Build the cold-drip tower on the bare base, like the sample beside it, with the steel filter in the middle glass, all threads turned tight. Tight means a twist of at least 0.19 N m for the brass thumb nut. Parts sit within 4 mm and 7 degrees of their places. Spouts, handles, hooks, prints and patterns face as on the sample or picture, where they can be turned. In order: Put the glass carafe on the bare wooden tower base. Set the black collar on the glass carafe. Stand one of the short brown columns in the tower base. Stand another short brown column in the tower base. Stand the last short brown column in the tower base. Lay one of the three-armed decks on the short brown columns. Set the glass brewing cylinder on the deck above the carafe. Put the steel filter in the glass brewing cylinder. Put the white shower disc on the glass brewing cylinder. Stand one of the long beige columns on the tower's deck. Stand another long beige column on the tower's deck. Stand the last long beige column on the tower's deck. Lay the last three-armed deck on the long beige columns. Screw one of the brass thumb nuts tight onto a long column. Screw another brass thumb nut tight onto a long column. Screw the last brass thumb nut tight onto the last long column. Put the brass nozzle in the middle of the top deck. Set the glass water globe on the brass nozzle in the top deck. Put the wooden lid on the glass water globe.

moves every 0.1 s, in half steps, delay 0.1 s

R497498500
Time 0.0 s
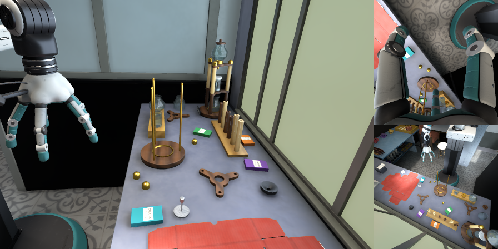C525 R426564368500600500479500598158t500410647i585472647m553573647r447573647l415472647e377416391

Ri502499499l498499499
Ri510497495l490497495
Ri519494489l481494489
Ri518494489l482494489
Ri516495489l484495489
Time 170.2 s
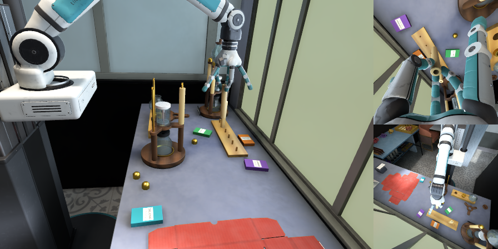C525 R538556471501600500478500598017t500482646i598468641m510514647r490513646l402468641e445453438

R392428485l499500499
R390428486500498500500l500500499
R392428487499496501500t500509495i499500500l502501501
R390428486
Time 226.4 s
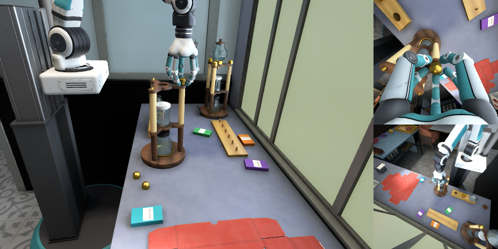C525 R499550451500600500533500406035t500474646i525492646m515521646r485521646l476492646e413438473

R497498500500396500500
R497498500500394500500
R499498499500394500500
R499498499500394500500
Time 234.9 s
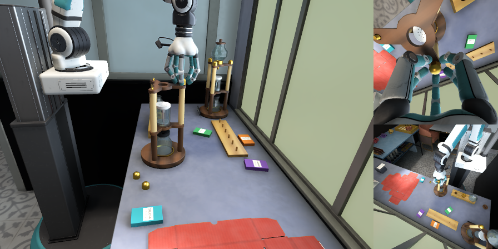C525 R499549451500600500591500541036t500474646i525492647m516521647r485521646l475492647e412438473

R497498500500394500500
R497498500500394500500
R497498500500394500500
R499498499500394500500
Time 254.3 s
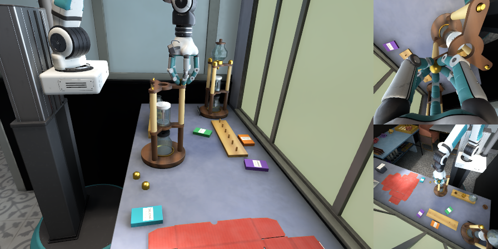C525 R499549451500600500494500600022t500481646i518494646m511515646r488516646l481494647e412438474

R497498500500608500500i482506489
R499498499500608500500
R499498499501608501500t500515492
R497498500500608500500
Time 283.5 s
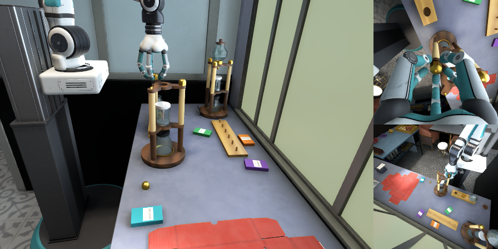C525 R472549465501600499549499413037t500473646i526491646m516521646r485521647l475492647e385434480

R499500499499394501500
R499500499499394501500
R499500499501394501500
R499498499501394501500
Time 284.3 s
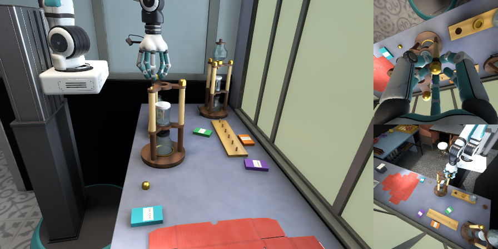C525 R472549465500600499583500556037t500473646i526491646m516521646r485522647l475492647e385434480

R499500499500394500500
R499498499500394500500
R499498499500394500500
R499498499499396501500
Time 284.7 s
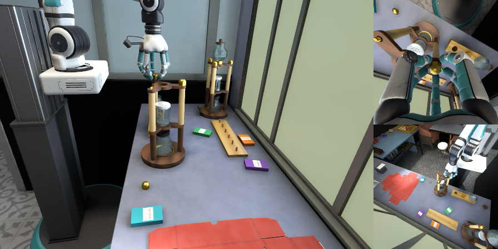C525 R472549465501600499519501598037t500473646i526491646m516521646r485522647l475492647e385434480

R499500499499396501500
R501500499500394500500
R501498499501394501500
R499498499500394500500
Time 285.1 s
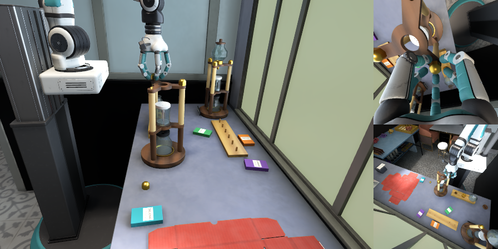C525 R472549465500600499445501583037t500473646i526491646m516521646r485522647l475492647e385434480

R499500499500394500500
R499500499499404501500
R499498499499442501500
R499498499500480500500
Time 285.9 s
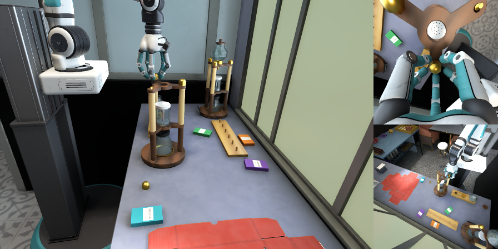C525 R472549465500600499406501533037t500473646i526491646m516521646r485521647l475492647e385434480

R501500499500516500500i496502500r503495500
R499500499500528500500t500505500i495501500m497497500l505501500
R499500499501544499500t500505500i495501500m497497500r503496500l505501500
R499500499501562499500t500505500i495501500m497496500r503496500l505501500
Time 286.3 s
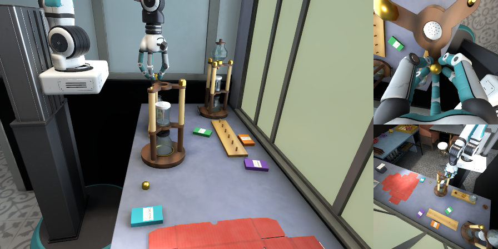C525 R472549465500600499415501553026t500479647i520493647m513518646r488517647l480493647e386434480

R499500499500582500500t500499500i495502500r502498500l505502500
R499500499500598500500t500501499i499501499m500499500r501498499l502501499
R499500499500606500500t500507496i492503495m496493496r505492495l509503495
R499500499500608500500t500514493i484505490m491488491r510485490l516505490
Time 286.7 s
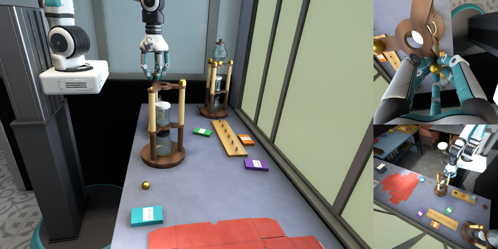C525 R472549465500600499467501594024t500480647i519493647m512516647r489516647l482494647e386434480

R499500499500608500500t500517491i479507487m488483487r513481486l522507486
R499498499501608499500m488484489r512481487
R499498499500608497500
R499496499500608500500t500515492l520506487
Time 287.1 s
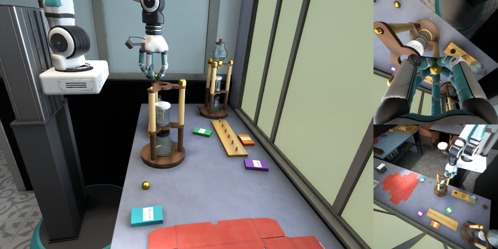C525 R472549464501600499544500590021t500481646i517493646m511515646r490516646l483495646e386434480

R500496500500608500500
R500498500500608500500
R500496500501608499500
R500496500501608499500i482508488m489485489r510481487l520505487
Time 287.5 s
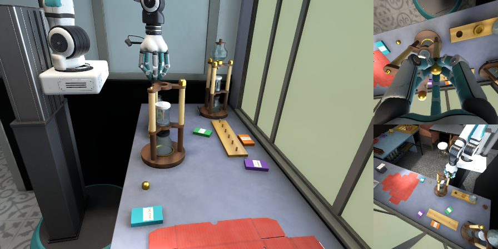C525 R472549464500600499591500541021t500481646i517493646m511515646r490516646l483495646e386434480

R500498500500608497500
R500496500499608499500
R499496499500608500500
R499496499501608499500
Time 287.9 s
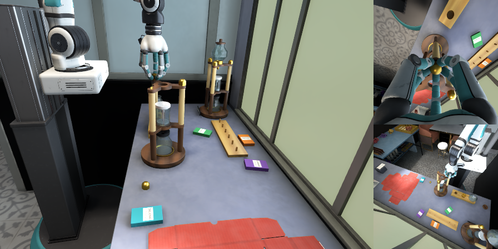C525 R472549464500600499589500454021t500481646i517494646m510515646r490515646l483494646e386434480

R499496499501608499500
R500496500501608499500
R500496500499610499500
R499496499499610499500
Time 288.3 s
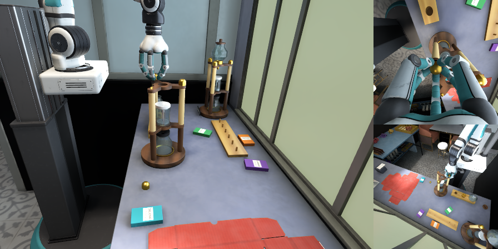C525 R472549465500600500539500408021t500481646i517494646m510516646r489515646l483494646e386434480

R499496499500608497500
R499496499501608499500
R499496499501608499500i482506489m490484489r511481487l520507487
R499496499500608500500
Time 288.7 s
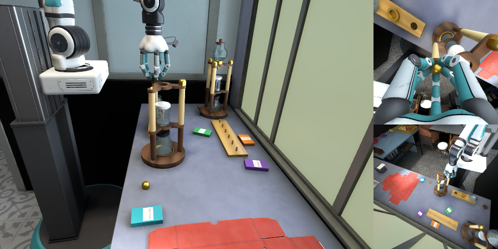C525 R472549465500600500461500408021t500481646i518494646m510516646r489515646l483494646e386434480

R499496499499608499500
R499496499499608499500
R499496499499608499500
R499496499500600500500
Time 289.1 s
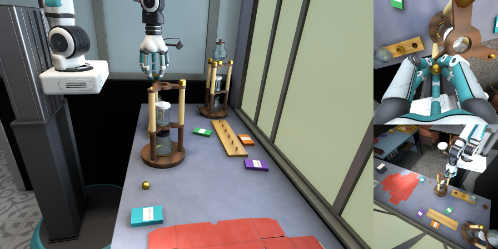C525 R472549465500600499407500463021t500481646i517494646m511515646r490515646l483494646e386434480

R499496499500564500500
hold
hold
R499496499500500500500
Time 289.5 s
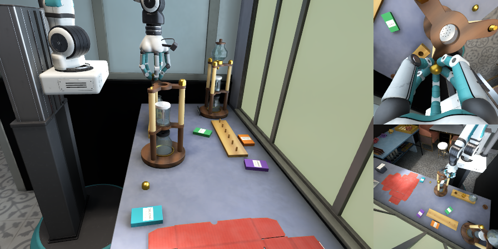C525 R472549465500600499400500501021t500481646i517494646m511515646r490515646l483494646e386434480

Rt500512494i486505492m492488492r508485491l515505491
Rt500504499i495502498m497496498r503495498l505502498
R499496499500496500500t500499500i501500500m500501500r500501500l499500500
R499498499500484500500
R499498499500466500500t500499499m500500499r500500499l500500499
R499498499500436500500i500500499m501500499r500500499l500500499
R499498499500410500500t500497499i502499499m502502499r499502499l498499499
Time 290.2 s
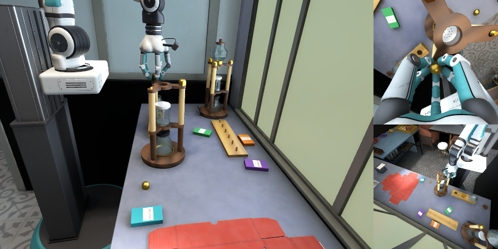C525 R472549465500600499402500483025t500479646i520493646m511517646r488517647l481493647e386434480

R499498499500398500500t500494500i506498500m504504500r496505500l494498500
R499498499500396500500t500495500m505505500l493498499
R499500499499394501500m503503501l495499500
R499500499499394501500m501501501r499501500
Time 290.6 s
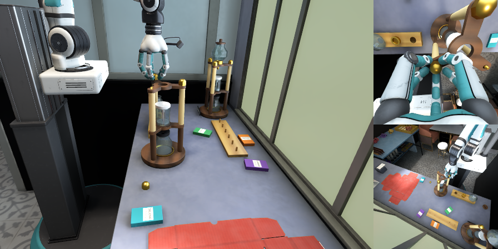C525 R472549465501600499439500421036t500474646i524492646m515521646r485521646l476492646e386434480

R499498499501394501500l500500501
R499498499501394501500
R500498497500394500500
R501500499500394500500
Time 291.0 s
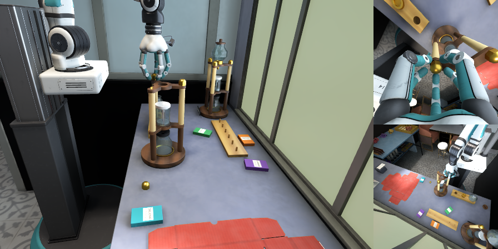C525 R472549465500600499513499401037t500474646i525491646m515522647r485522646l475491647e386434480

R500500500500396500500t500500501
R499498499499396501500
R499498499499394501500
R499498499501394501500
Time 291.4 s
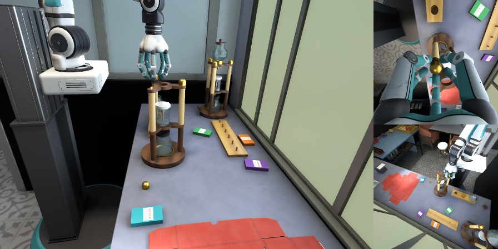C525 R472549465501600499572499431037t500473647i525491646m515522647r485522646l475491647e386434480

R499500499501394501500
R499500499500394500500
R500498500499394501500
R500498500499396501500
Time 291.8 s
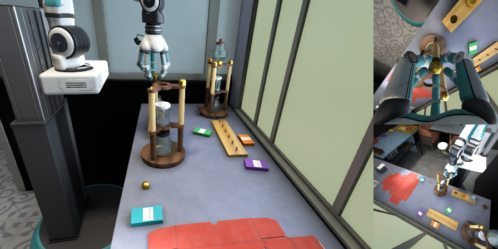C525 R472549464500600500600500502037t500474647i525491646m515522647r485522646l475491647e386434480

R500498497500396500500
R500500497500394500500
R499498499500394500500
R499498499499394501500
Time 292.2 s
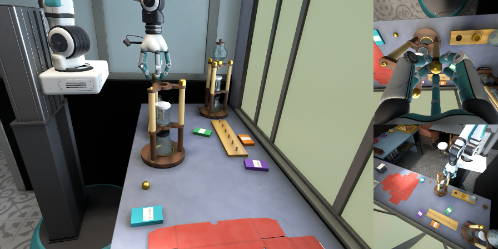C525 R472549464501600499563500578037t500474647i525491646m515522647r485522646l475491647e385434480

R499498499499394501500
R500500500501394501500
R500500500501396501500
R499498499500396500500
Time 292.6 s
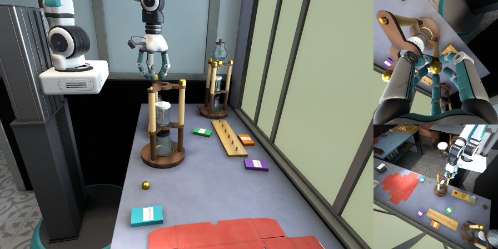C525 R472549465500600500490500600037t500474647i525491646m515522647r485522646l475491647e386434480

R499498499500394500500
R499498499500394500500
R499500499500394500500
R499500499500404500500
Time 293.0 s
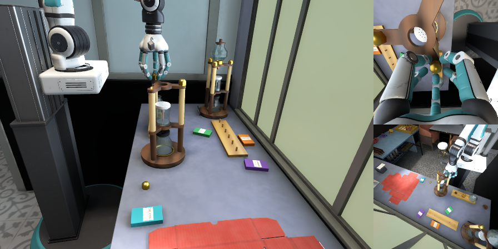C525 R472549465500600500423501564037t500474647i525491646m515522647r485522646l475491647e386434480

R499498499500442500500
hold
R501500499500498500500
hold
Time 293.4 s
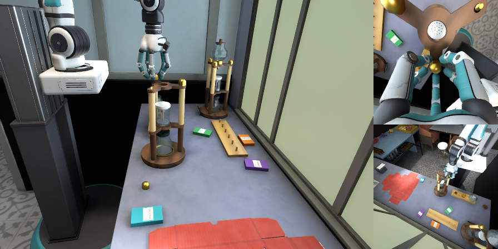C525 R472549465500600499406500533037t500474647i525491646m515522647r485522646l475491647e386434480

R499500499
Rt500503500i499501500m499498500r501498500l502501500
R499498499500504500500t500506500i496502500m497496500r502496500l505502500
R499500499500508500500
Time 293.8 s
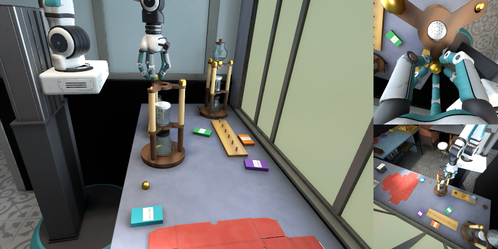C525 R472549465500600499406500534035t500475647i525492646m515521647r485521646l476492647e386434480

R499500499500518500500t500506500i496501500m497496500r503496500l505502500
R499500499500530500500t500506500i495501500m497496500r503496500l505502500
R499500499500546500500t500501499m497496500r503496500l505502500
R499500499500562500500i495501500m500499500r500499500l503501500
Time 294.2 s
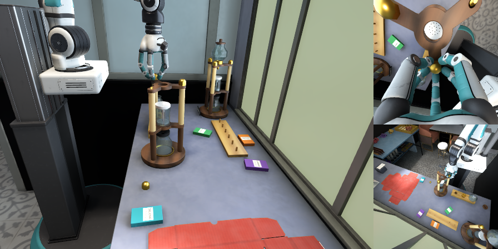C525 R472549465500600499413501549025t500480648i520493647m512517647r488517647l481494647e386434480

R499500499500584500500t500504498i499501499m498498499r501498499l503501499
R499500499500600500500t500511496i491503495m494492495r506492495l511503494
R499500499500606500500t500516493i484506490m489485490r511485490l518505489
R499500499500608497500t500518491i480507488m486481487r513481487l522506486
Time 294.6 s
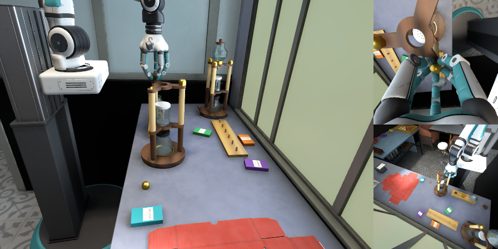C525 R472549464500600499460501591023t500481647i519494646m512516647r489516647l482495647e386434480

R499498499500608497500m487482487r512482487
R499498499500608500500
R499498499500608500500r512483488
R499498499501608499500i481505489
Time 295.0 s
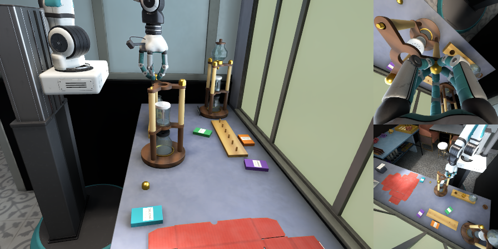C525 R472549464500600499528501596021t500482647i518495646m511516646r489515646l483495646e386434480

R499498499501608499500
R499498499501608499500
R499498499500608500500
R499498499499608499500
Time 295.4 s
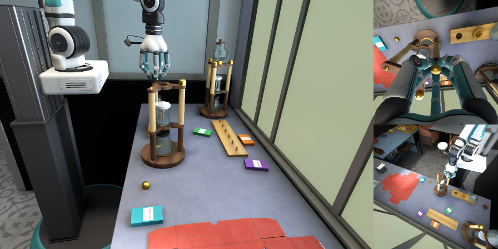C525 R472549464500600499592500539021t500482647i518494646m511516646r489515646l483495646e386434480

R500498500499608499500
R500498500500608497500
R499498499501608499500
R499498499501608499500
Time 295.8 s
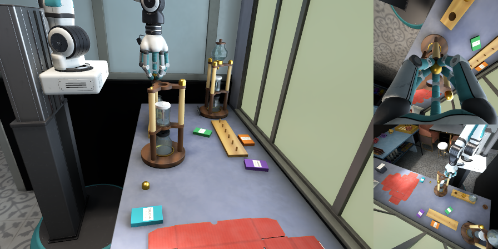C525 R472549464500600499592500461021t500482647i518494646m511516646r489515646l483495646e386434480

R500498500500608500500
R500498500499610499500
R500498497499610499500
R500498497500608497500
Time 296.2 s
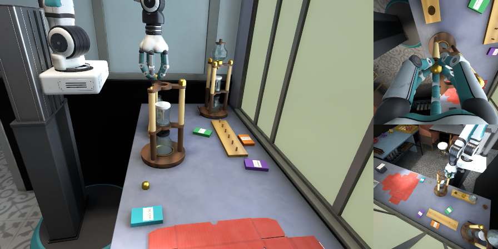C525 R472549465500600499536499407021t500482647i518494646m511516646r489515646l483495646e386434480

R500498497500608497500
R500498497500608500500
R500498497500608500500m488481487l520507488
R500498497500608500500
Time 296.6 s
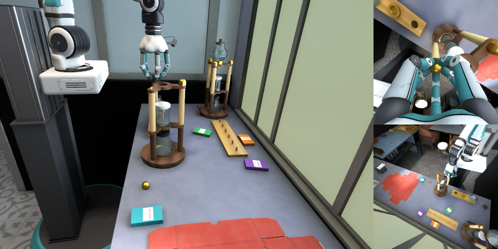C525 R472549465500600500459500409021t500482647i518494646m511516646r489515646l483495646e386434480

R499498499499608499500
R500498497499608499500
R500498497500608500500
R499498496500598500500
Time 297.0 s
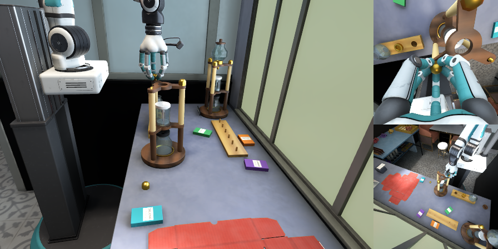C525 R472549465501600499406500465021t500482647i518494646m511516646r489515646l483495646e386434480

R497498497500560500500
hold
hold
Rt500516492m489482488r511483489l519505489
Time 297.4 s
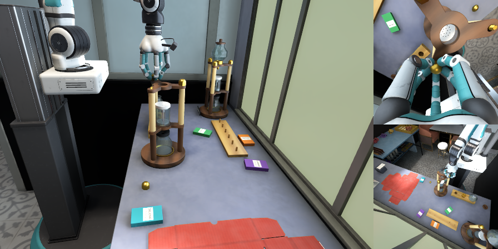C525 R472549465500600499400500501021t500482647i518494646m511516646r489515646l483495646e386434480

Rt500508496i491503495m494491495r505492495l509503495
R499498496500496500500t500500499i499500500m500499500r501500500l500501500
R499498496500484500500t500499500i501500500m500501500r500501500l499500500
R499498499500468500500m501500500
R499498499500438500500t500500499i501500499m501500499r500500499l500500499
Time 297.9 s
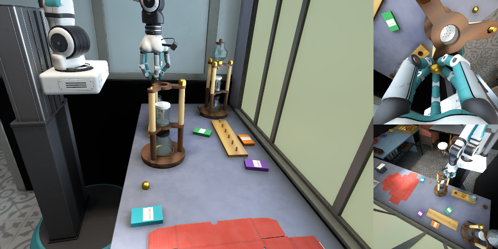C525 R472549464501600499400501493025t500480647i520494647m512517647r488517647l481494647e386434480

R499500499501410501500t500499499i501499499m501501499r500501499l499500499
R500500497500396503500t500494499i505498499m503504499r497504499l495499499
R500498497499394501500t500492500i508497501m504505500r496506500l493498500
R499498499500394500500t500495500i506498501m503504500r497504500
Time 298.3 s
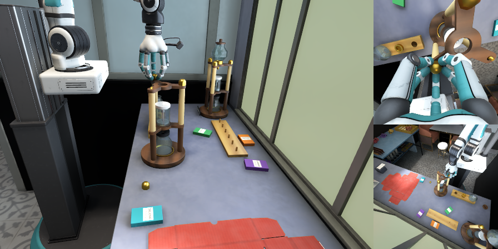C525 R472549464500600499425499434030t500476646i522493645m513519646r487519646l478493646e386434480

R499498499500394500500i502499501m501501500l497499500
R499498499500394500500t500501500i499500500
R499500499501394501500l501500500
R499500499501394501500
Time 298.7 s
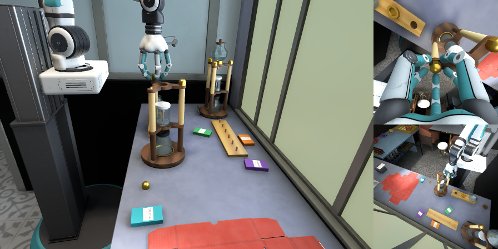C525 R472549464501600499493499400037t500473647i526492646m515522646r485522646l474492646e386434480

R499498499500396500500
R499498499500396500500
R500500500499394501500
R501500499499394501500
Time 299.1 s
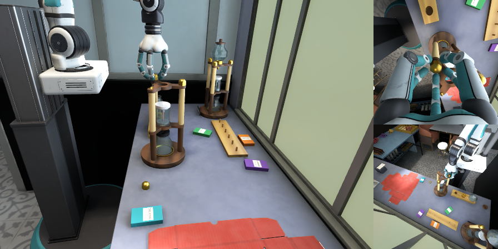C525 R472549464500600499565499424037t500474647i526492646m515521646r485522646l475492647e386434480

R500498497500394500500
R499498499501394501500
R499498499499394501500
R500500500499394501500
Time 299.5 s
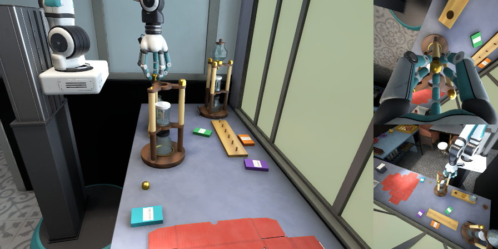C525 R472549464500600499600500492037t500474647i526492646m515521646r485522646l475492647e386434480

R499500499500396500500
R499500499501396501500
R499498499500394500500
R500498500500394500500
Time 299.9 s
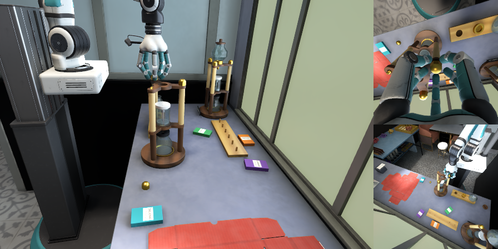C525 R472549464500600499577500564037t500474647i526492646m515521646r485522646l475492647e386434480

R499498499499394501500
R499500499499394501500
R499500499500394500500
R499498499500396500500
